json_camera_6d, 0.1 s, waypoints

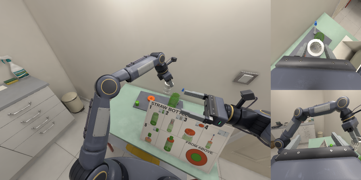R 211 48 377, -87 -27 41, 48 -57 67, 110. L 241 -54 644, 55 53 64, 22 65 -73, 59. Base. Camera 687, 0 -75 -67
{"right": {"position": [0.211, 0.048, 0.377], "rotation": [-0.051, -0.780, -0.624, 0.485, -0.566, 0.667], "gripper": 0.110}, "left": {"position": [0.241, -0.054, 0.644], "rotation": [0.805, -0.544, -0.239, 0.221, 0.647, -0.729], "gripper": 0.059}, "base": [0.000, 0.000, 0.000]}

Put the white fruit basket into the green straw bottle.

{"right": {"position": [0.210, 0.047, 0.377], "rotation": [-0.052, -0.779, -0.625, 0.485, -0.567, 0.666], "gripper": 0.110}, "left": {"position": [0.266, -0.052, 0.643], "rotation": [0.805, -0.542, -0.243, 0.217, 0.649, -0.729], "gripper": 0.055}, "base": [0.000, 0.000, 0.000]}
